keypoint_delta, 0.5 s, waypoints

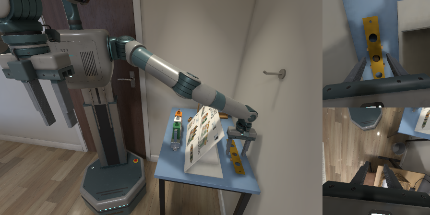R -264 213 324, 1 100 0, 99 -1 -14, 52. L 411 642 621, 0 100 0, -98 0 19, 72. Base. Camera 1431, -1 48 88, 100 1 0

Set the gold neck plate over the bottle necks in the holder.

R500500500499500499499500499 L499504500541501492463500507 B500500499
